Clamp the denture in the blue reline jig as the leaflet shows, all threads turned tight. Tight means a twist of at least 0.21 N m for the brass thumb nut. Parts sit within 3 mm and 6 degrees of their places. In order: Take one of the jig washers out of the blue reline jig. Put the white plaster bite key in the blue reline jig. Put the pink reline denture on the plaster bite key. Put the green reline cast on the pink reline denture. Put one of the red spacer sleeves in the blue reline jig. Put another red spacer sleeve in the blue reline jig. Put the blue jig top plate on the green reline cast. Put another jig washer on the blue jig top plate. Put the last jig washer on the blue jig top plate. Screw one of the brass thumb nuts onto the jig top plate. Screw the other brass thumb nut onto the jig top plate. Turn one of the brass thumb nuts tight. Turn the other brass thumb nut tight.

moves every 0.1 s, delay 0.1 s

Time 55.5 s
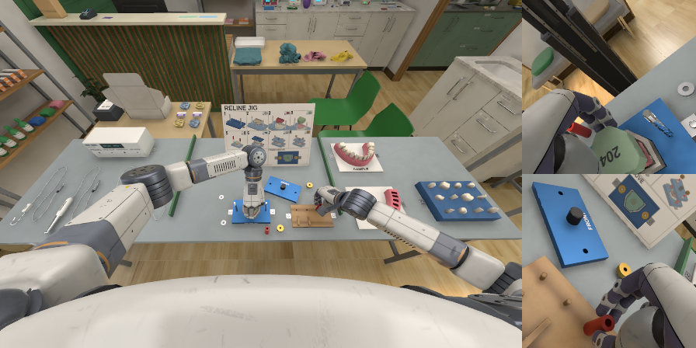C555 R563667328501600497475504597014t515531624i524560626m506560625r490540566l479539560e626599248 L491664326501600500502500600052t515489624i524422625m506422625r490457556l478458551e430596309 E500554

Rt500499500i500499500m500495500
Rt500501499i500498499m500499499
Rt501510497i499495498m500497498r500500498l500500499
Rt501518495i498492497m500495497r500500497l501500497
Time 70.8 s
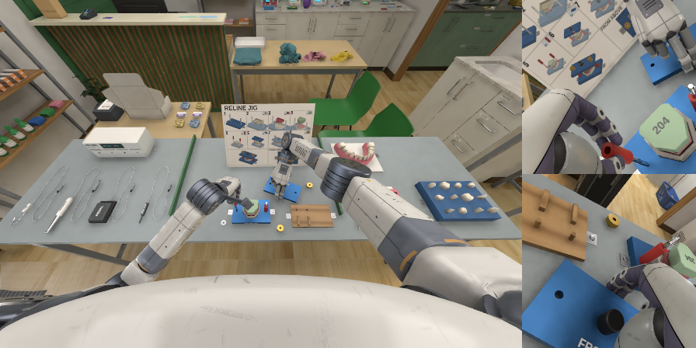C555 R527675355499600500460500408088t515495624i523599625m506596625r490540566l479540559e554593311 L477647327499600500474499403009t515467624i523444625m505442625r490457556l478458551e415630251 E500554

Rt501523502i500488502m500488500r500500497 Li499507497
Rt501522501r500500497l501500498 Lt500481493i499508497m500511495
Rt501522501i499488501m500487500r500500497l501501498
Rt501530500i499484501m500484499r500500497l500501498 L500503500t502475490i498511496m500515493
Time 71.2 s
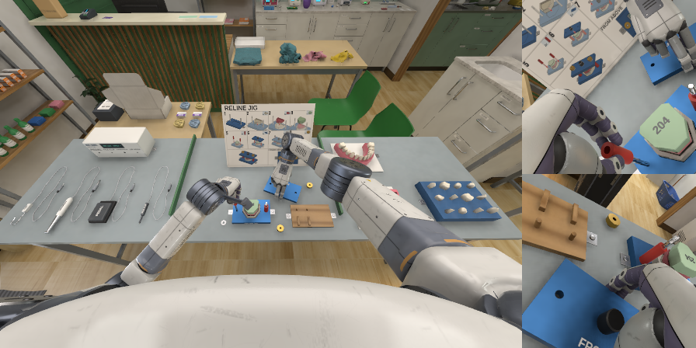C555 R527675355500600500460500409083t515498625i524595626m506596625r490540562l479540556e554592311 L477647327499600500474499403008t514466624i523444624m505442625r490457556l478458551e415630250 E500554

Rt502543496i499478500m500478497r500500497l500500498 L500510500t504465483i497515493m500520489
R500499501t502544496i499478500r500500497l500500498 L500518500t504465482
R500491500m500478497l500501498 L500524500t504465482i497515493m500522487
R499482500500503500500r500501498l500501498 L500528500t502467483i498512495m501523487
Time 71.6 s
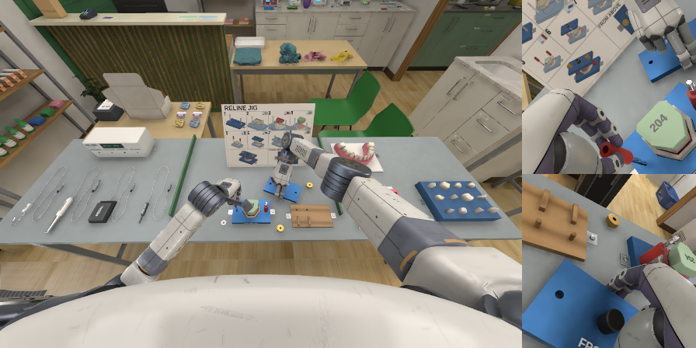C555 R527675355500600500460500409082t515498625i524595626m506595625r490540559l479540553e554592311 L477651327499600499474499403004t516463623i523448623m504441625r490457556l478458551e415630249 E500554

R496472498500509500500 L499528500501500500500
R492467494500516500500 L500524500
R489471491500524500500r499501499l500501499e548500492 L500517500
R487480489500528500500e542503488 L500510501t500476490i498507497m500515492
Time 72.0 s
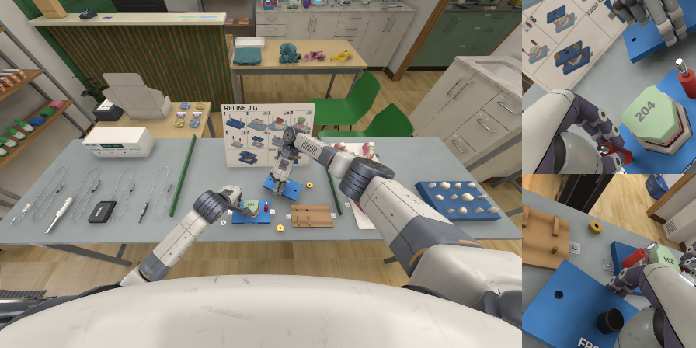C555 R526666354500600500449500414082t515498625i524595626m506595625r491541557l478541552e569592310 L477662327499600500474500403004t517464623i524449623m505442625r490457556l478458551e414631244 E500554

R486488488500530501500e537507485 Lt500494498i499502499m500504498
R486491489500530501500t503543496i498477500r500502499e532508484 Lt500501500i500498500m499499500
R486491489500530501500e529507483 Lt500503500i500496500m499497500
R486491489500530501500e526506484 L500497500t500505500i501492500m500494500r500500501l500500501
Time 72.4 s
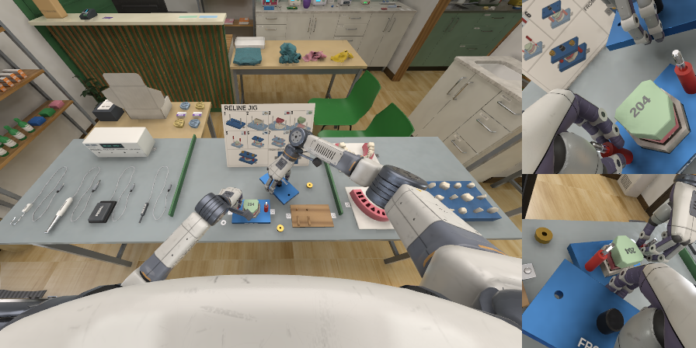C555 R520660350501600501418501443082t515498625i524595626m506595625r490542556l478542551e585595304 L477665327499600500474500403007t517466624i524448624m505441625r490457556l478458551e414631244 E500554

R486491488500530501500e524505485 L500490499t499508500i502486501m501491500r500501502l500502504
R486491489500530500500 L499481499t499506500i500489502m501494500r500502506l500501503
R486491489500530500500 L498470500500501500500t499503500m501498500r500501504l501502505e495497512
R484490488499530501500 L494465501501504499500t499507500i498491501m500493500l500500503
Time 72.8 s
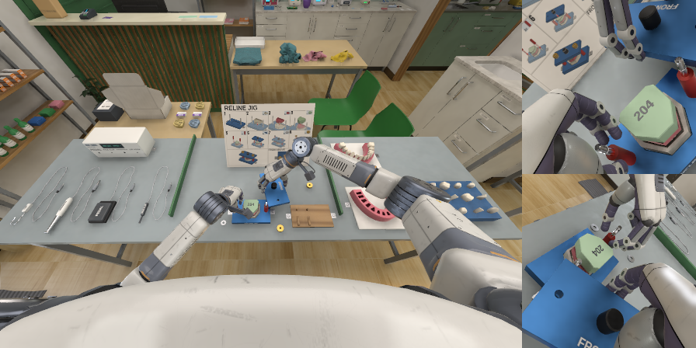C555 R515656345501600501402501483082t513498625i524594626m507595625r490543556l478542551e596596297 L476661327500600500474500403025t516474624i525435625m506432625r490459559l478460554e414631244 E500554

R480490487499531502500t514547497i497484500m498480498 L485469501501509496500t499517500i499483500m500483500r500500502l500500503
R477490485500531501500t524549499i497488500m497483499 L473478501502514493500m500485500l500500502
R478493486500532500500t512541492i499484497m498482497 L462486501503520490500t500510500i500491500r500500502
R484494489500531500500t501528486i499473493m500475494 L458491502504524489500i500497500r500500502l501500501
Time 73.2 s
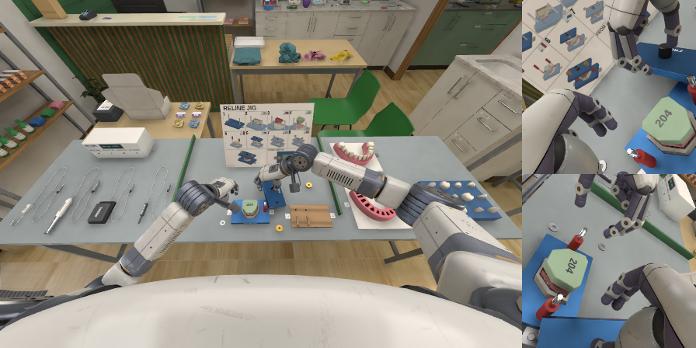C555 R508653340500600500403500525028t518533623i522577626m506576624r490543556l478542551e599598292 L470648327504600502463504407054t515488624i524419625m506418625r490459563l478460558e403625247 E500554

R489495491500528500500t495491504i502495500m501498502r500497511l501497509 L462493504504523489500r500500502l501500501
R496497496500517500500t497483508i502501502m500502504 L479496504503513493500r500500502
Rt497483508i501501502m500502504 L494499502l500501501
Rt499497502m500497501r500500502 Lr500501501
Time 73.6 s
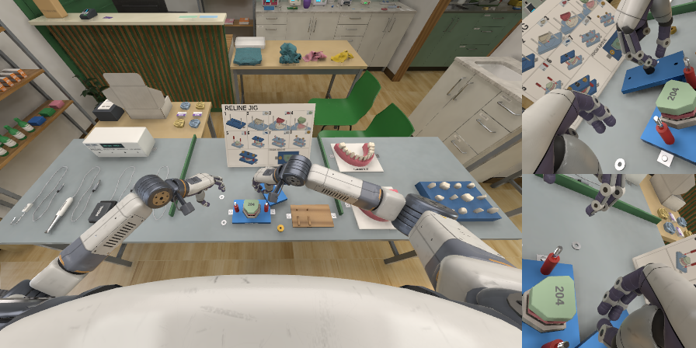C555 R504650337500600500418500558011t516539622i523565625m506567624r490540564l479539558e599603289 L458645329518598504439515422060t515491624i524416625m506416625r490459565l479460559e383609245 E500554

Rt500504500i500495500m500495500 L500500500
Rt500506500i500495500m500495500
Rt500505500i500495500m500495500
Rt500504500i500495500m500495500
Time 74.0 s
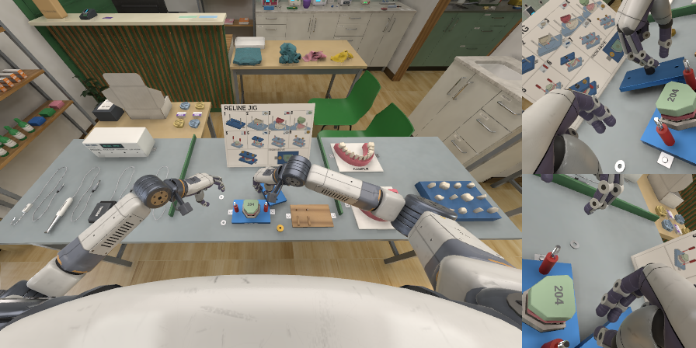C555 R504650337500600500419500558008t515538624i524560625m506561625r490540566l479539560e599603289 L458645329519598504439515422060t515491624i524416625m506416625r490460566l479461560e382609245 E500554

Rt500504500i500495500m500495500
Ri500495500m500495500 Lt500501501i499497501m500504499
Ri500495500m500494500 Lt500508501i497490501m499521490
Rt501509497i499495498m500495498r500500499l500500499 Lt500515500i494484499m499534473
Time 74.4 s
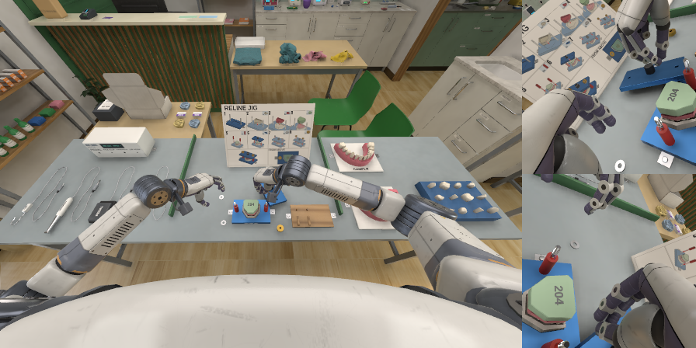C555 R504651337500600500419500558000t515542625i524554626m506555626r490540566l479539560e599603289 L458645329519598504439515422061t515492624i524415626m506417625r490460566l479461560e382609245 E500554

Rt503525488i497487494m499489493r500500497l500500498 Lt501517498i494484497m500533459
Rt505535481i495483491m498485490l500500497 Lt501513498i495489497m502517466
Rt505537478i494481491m498483490r500500497l501500497 Lt500507499m501506481
Rt505534478i494483491m498485490r500500497 Lm500502493
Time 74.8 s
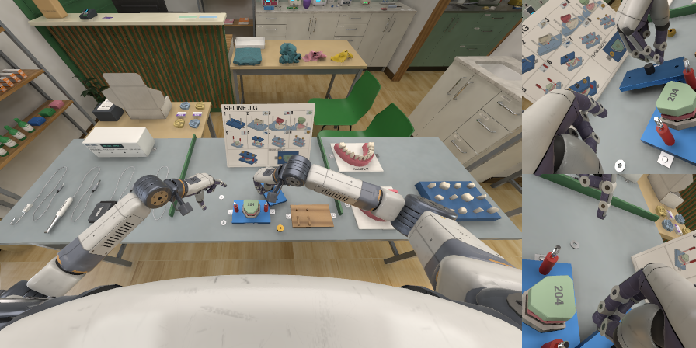C555 R504651337500600500419500558000t515546623i525550625m506551624r490540564l479539558e599603289 L458645329519598504439515422067t515508624i517398624m506454589r490460566l479461560e382609245 E500554

Rt505532479m497485491r500500497l501501498 Lm500500495
Rt505531479i495483491m498486491r500500497l500500498
Rt503524485i497486494m499489494r500500497l500500498
Rt501516490i499489496m496494497r500501497l500500498 Lm500500499
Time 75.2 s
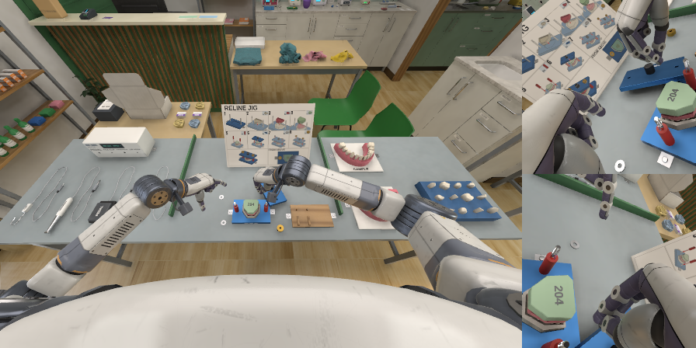C555 R504650337500600500419500558000t516550622i523552625m507551624r490540560l479540555e599603289 L458645329519598504439515422072t515512623i516395623m506456575r490460566l479461560e382609245 E500554

Rt499507494i498495498m496498499r500501497l500501498
Rt499498499i498502501m497501501r500501497l500501498
Rt499491502i500504502m500504502 Lt500492501i499508502
R501501502501497501500t499481505i502512503m500512505r500500501l500500501 L496499500500503499500t500484500i499519496
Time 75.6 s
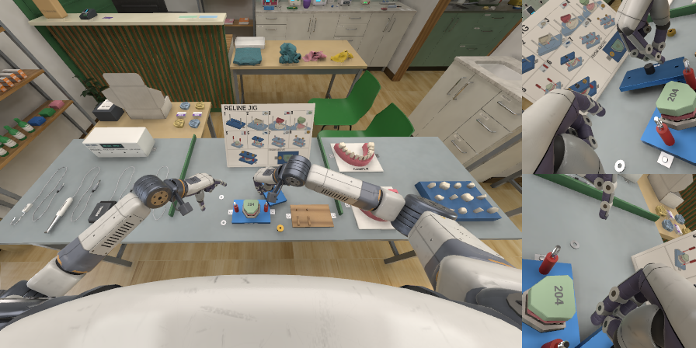C555 R504650337500600500419500558000t515552619i526548624m504550624r490541557l479540552e599603289 L458645329519598504439515422072t515512623i516395623m506456574r490460566l479461560e382609245 E500554

R503503504503492502500t499462506i503533503m500534506r500500504l501498503 L492499501501505498500t500485498
R506506506505485502500t499447502i501547499m501546502r500499508l500499505 L485498502502509496500t500488493i501515486
R508509508506479503500t500458499i499539498m501534499r500499505 L479497502502512494500t500488486i501512487
R509510511507476504500t500474497i498525496m501522496l500500502 L476495503502513494500t501490486i502511490
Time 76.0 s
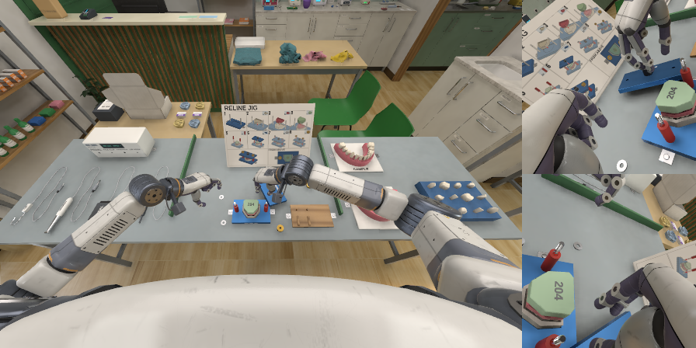C555 R505652338498600504412496548052t514514626i528579629m504583630r491540561l479539555e601602289 L455644329522597504434518427043t515494621i515416617m506456574r490460566l479461560e379605245 E500554

R510511512508475505500i497511497m501510497r500500502l500500502 L477496504502512494500t501489490i501509496
R511511513509474505500t500497499m501505498 L482497503502510495500t500495496i500501498
R510511513509474505500m501501499l500500502 L488497501501507497500t500490497i501506498m500500498r500499498l500499498
R510511512508474505500r499500502 L495498500500504498500t500496499i500502500m500501500r500499500l501500500
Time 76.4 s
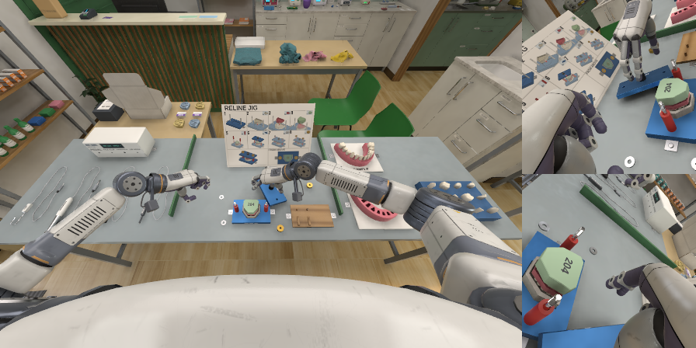C555 R509656344489599513402487514096t514489623i525603625m505605626r491540564l478539558e604597290 L446643331531595502425526439024t516481607i517428607m506456574r490460566l479461560e374598245 E500554

R510511512508474505500l501500501 Lm500500501r500500501l500500501
R509510512508474505500t501501501i499500500m500499499 Lm500500501
R508509511508476505500 Lt501497499i501505499m500500499r500500499l500500499
R506507509506482503500 Lt501500500i500500501m500500499r499500500l501500500
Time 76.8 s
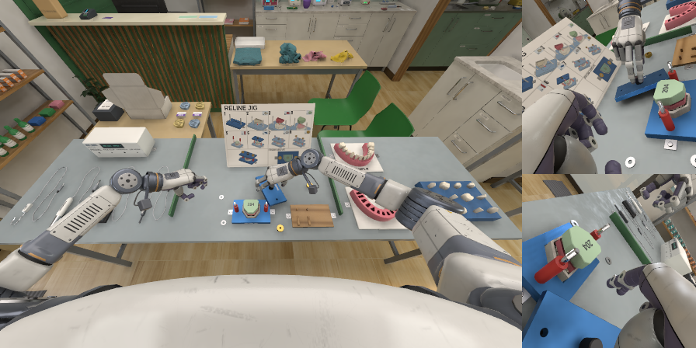C555 R513661349476596518405481475096t515489623i524604625m506604626r490540566l479539559e599600292 L444642331532595501423527442018t516477606i517430607m506457574r490460566l478461560e374598245 E500554

R504505505504488502500 Li500499501m500500501
R502502503503494501500 Lt500501501m500500501r500500501
hold
hold
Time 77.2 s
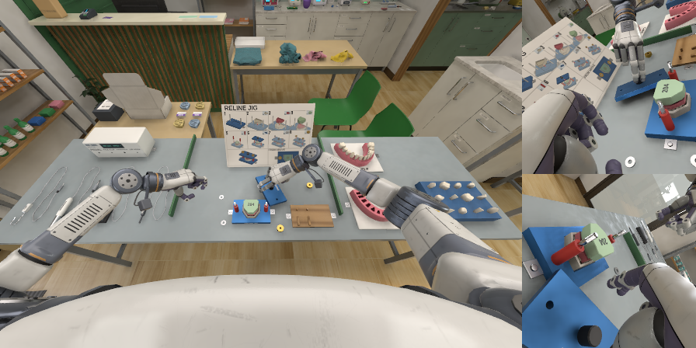C555 R514663352469593519412480456096t515490624i524604625m506604625r490540566l479539559e595601293 L444642331532595501423527442017t517476606i517431608m506457574r490460566l479461560e374598245 E500554

hold
hold
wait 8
R499504501495500498500
R498509504489500495500
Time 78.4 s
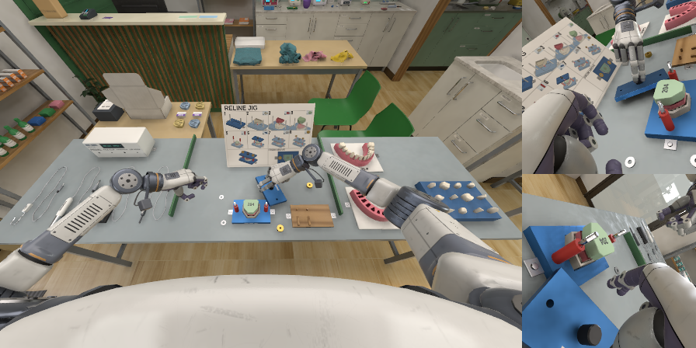C555 R514663352469593519412480456096t515490624i524604625m506604625r490540566l479539559e595601293 L444642331532595501423527442017t517476607i517431608m506457574r490460566l479461560e374598245 E500554

R496515507484500493500
R496520508482500492500t500505501i500495501m500494501
R496519506486500493500
R498516502492500496500t500505500i500496500m500495500
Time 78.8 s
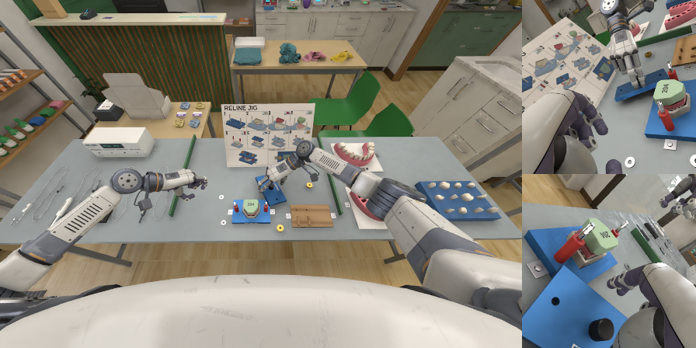C555 R514669353477597499411479461096t515491624i524602625m506602625r490540566l479539559e583601301 L444642331532595501423527442017t517476607i517431608m506457574r490460566l479461560e374598245 E500554

R501510500497500498500t500504500i500497500m501496500
R501504499t500499500i500497500m501496500
Ri500496500m500495500
Rm500501500
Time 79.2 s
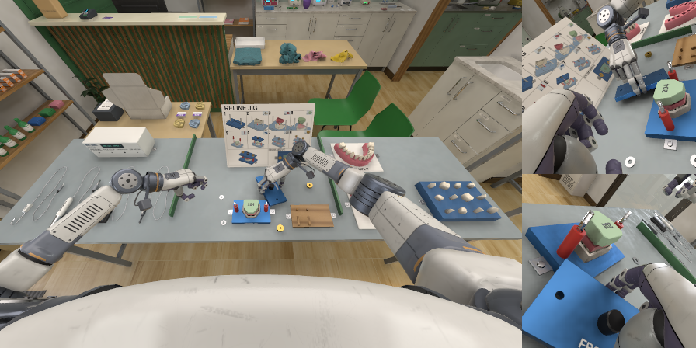C555 R513673354481598492410479462087t515495624i524597626m506597625r490540566l479539559e575601303 L444642331532595501423527442017t517476607i517431608m506457574r490460566l479461560e374598245 E500554

Ri500497500m500502500
Rt500508502m500496500r500500499
Rt500526502i499491501m500487499r500500497l500500498
Rt501542500i499482501m500480498
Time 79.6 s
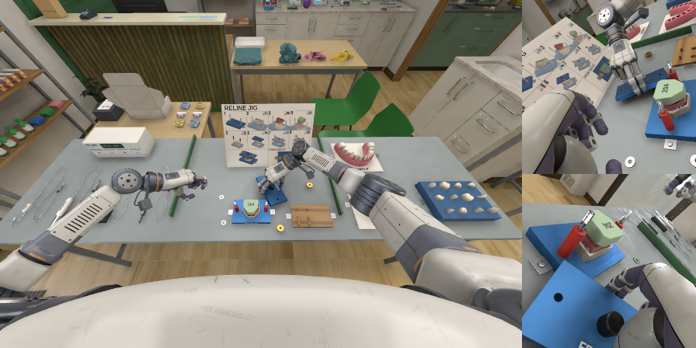C555 R513673354481598492410480462087t515493624i524594626m506596625r490540566l479539559e576601303 L444642331532595501423527442017t517476607i517431608m506457574r490460566l479461560e374598245 E500554

Rt502546498i499479500m499479497r500500497l501500497
R499497500i499478500m499478497r500500497
R499489500r500500497l501501498
R499477500r500500497l500500498e514491502
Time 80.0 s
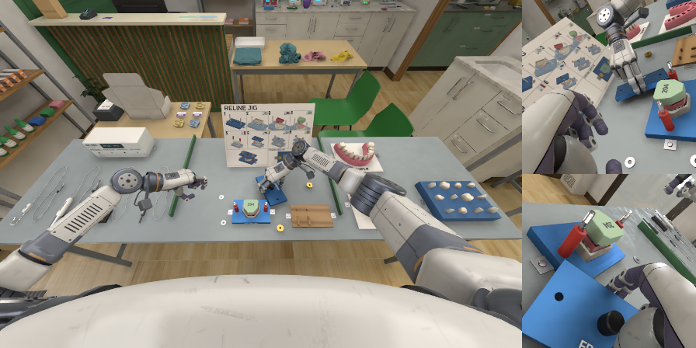C555 R514673354482598492410480462082t515497625i524594626m506594625r490540562l479539556e576601303 L444642331532595501423527442017t517476607i517431608m506457574r490460566l479461560e374598245 E500554

R500465501r500500497l500500498e519486504
R500456499500502500500e524485502 L500500499
R498453497499506500500m500478497r500501498l500501498e527486499
R495458494499512499500e530487495
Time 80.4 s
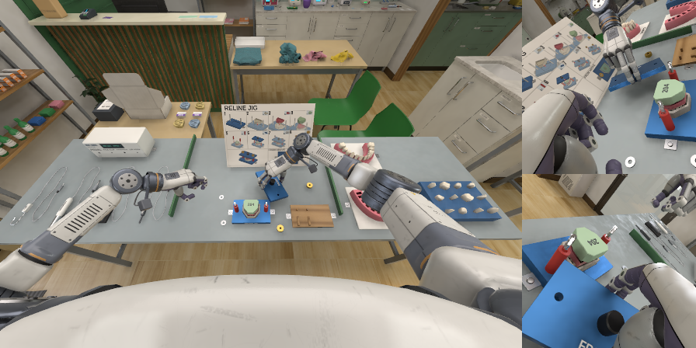C555 R513661353481598492409480463082t515497625i524594626m506594625r490539559l479540553e583596303 L444642331532595501423527442017t517476607i517431608m506457574r490460566l479461560e374598245 E500554

R492467491498520498500e533490490
R490478487498525498500t502543497r500501499l500501499
R489489486498528497500
R489497485498529497500
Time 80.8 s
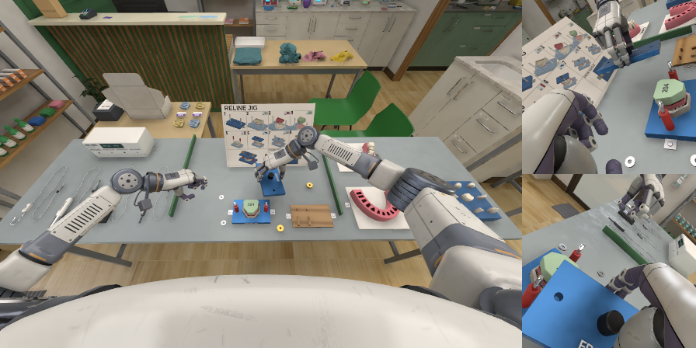C555 R510647350482598495402482488082t515497625i524594626m507594625r490541558l478541552e596592300 L444642331532595501423527442017t517476607i517431608m506457574r490460566l479461560e374598245 E500554

R488500485498529498500i498478500r500501499
R488501485498529498500
R488501485498529498500
R488500486498529497500r499501499
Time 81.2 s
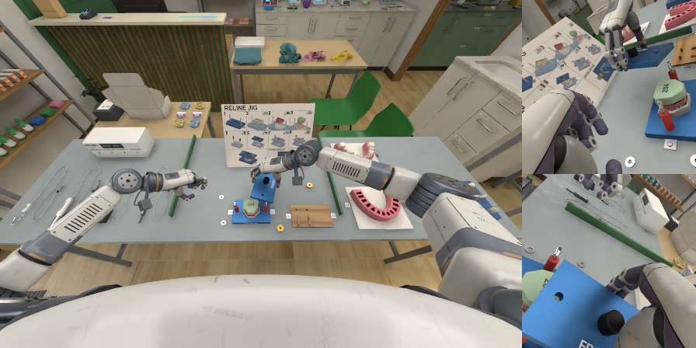C555 R506647344486599499405487529082t515497625i523594626m506594625r490542557l478542551e604590296 L444642331532595501423527442017t517476607i517431608m506457574r490460566l479461560e374598245 E500554

R488501486498529497500
R488500487498530497500
R488501487498530497500
R488500488498530497500
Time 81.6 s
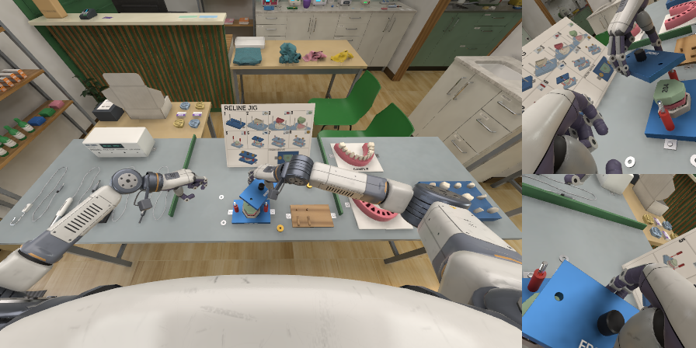C555 R501648338490600501425492565082t515497625i523594626m506594625r489542556l478542551e601598292 L444642331532595501423527442017t517476607i517431608m506457574r490460566l479461560e374598245 E500554

R488501488498530497500
R489501488499529497500
R488502486498529497500
R489502487498528496500
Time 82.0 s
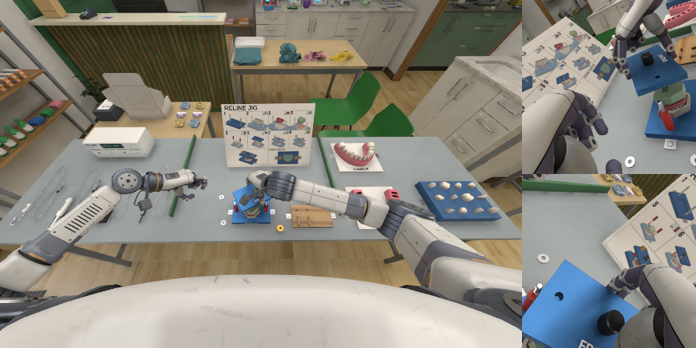C555 R497648334494600502454496589082t515497625i523594626m506594625r489542556l478542551e590610288 L444642331532595501423527442017t517476607i517431608m506457574r490460566l479461560e374598245 E500554

R489502488498527496500
R491503490499522497500
R494504493499515498500e478507498
R498504496499508499500
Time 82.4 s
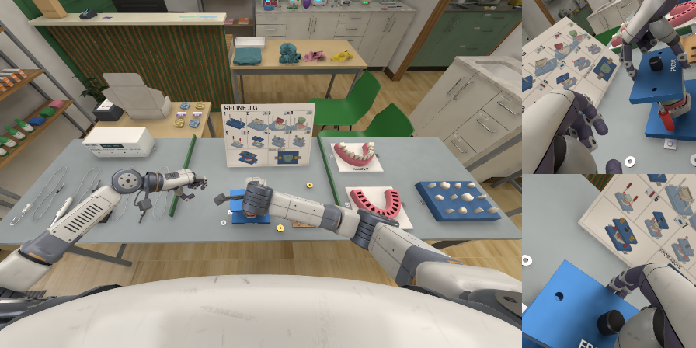C555 R492649329498600501492499600082t515497625i523594626m506594625r489542556l478542551e574618286 L444642331532595501423527442017t517476607i517431608m506457574r490460566l479461560e374598245 E500554

hold
hold
R500499500500499499500
hold
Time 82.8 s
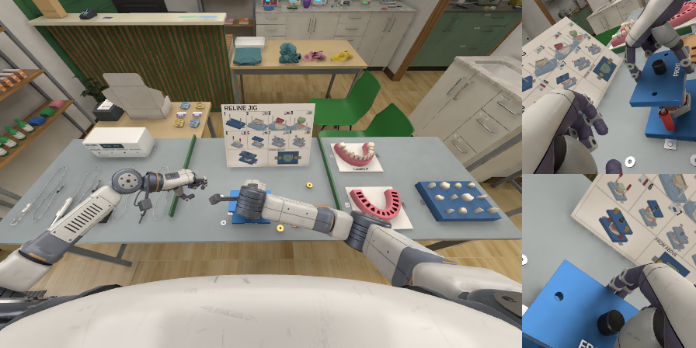C555 R491651327499600500502500600082t515497625i523594626m506594625r489542556l478542551e572619286 L444642331532595501423527442017t517476607i517431608m506457574r490460566l479461560e374598245 E500554

hold
R499500499499500500500
R500501499499499500500
R500502499
